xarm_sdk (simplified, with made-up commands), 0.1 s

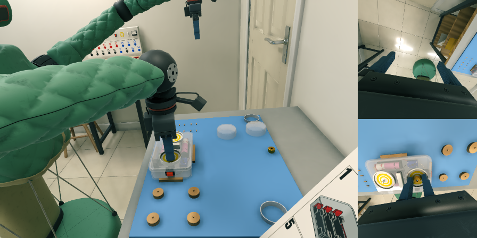R 660 -251 68, 0 0 -100, 11 -99 0, 24. L 762 339 259, 0 0 -100, 0 -100 0, 110. Base. Camera 738 -693 402, -9 87 -48, 99 4 -11
right.set_servo_cartesian([660.3, -250.9, 68.4, -179.9, 0.0, 6.4])
right.set_gripper_position(183)
left.set_servo_cartesian([762.4, 338.6, 258.7, 180.0, 0.1, 0.0])
left.set_gripper_position(850)
base.move(0.0, 0.0, 0.0)

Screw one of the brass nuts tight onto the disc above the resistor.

right.set_servo_cartesian([659.5, -250.9, 68.7, -180.0, 0.0, 35.4])
left.set_servo_cartesian([762.3, 338.6, 258.6, 180.0, 0.1, 0.0])
